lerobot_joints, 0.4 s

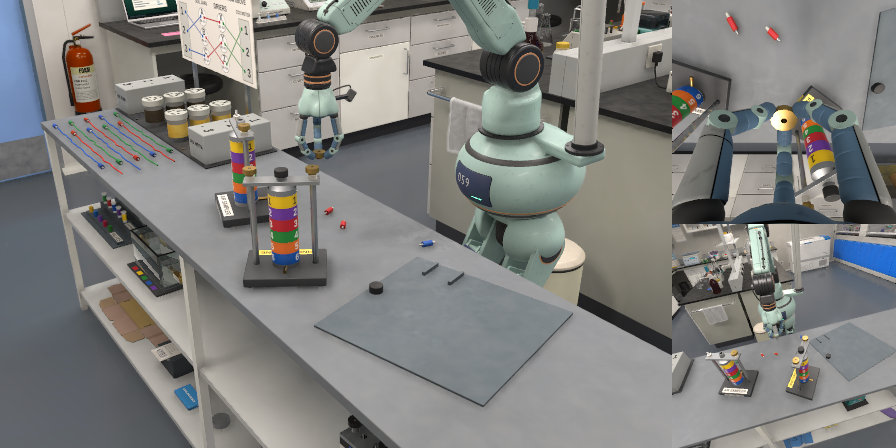R joints -1 27 93 0 54 -68, 525 11 225, 1 0 -100, 36 93 1, 23, tips 0 -19 146, 17 9 147, -17 10 146. Torso joints 306. Base. Camera 1161 1389 783, -40 -81 -44, -89 45 -2
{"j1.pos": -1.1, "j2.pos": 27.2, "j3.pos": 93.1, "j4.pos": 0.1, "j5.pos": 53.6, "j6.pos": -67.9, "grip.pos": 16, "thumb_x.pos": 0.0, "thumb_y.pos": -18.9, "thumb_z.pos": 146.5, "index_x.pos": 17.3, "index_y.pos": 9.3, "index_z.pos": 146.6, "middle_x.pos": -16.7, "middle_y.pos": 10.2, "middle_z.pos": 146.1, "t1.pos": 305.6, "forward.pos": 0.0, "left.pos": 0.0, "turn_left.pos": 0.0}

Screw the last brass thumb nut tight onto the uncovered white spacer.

{"j1.pos": 6.4, "j2.pos": 28.6, "j3.pos": 86.2, "j4.pos": 0.5, "j5.pos": 59.4, "j6.pos": -92.5, "grip.pos": 5, "thumb_x.pos": 0.0, "thumb_y.pos": -7.1, "thumb_z.pos": 141.5, "index_x.pos": 4.3, "index_y.pos": 1.2, "index_z.pos": 139.9, "middle_x.pos": -4.1, "middle_y.pos": 1.9, "middle_z.pos": 139.7, "t1.pos": 305.6, "forward.pos": 0.0, "left.pos": -0.1, "turn_left.pos": 0.0}
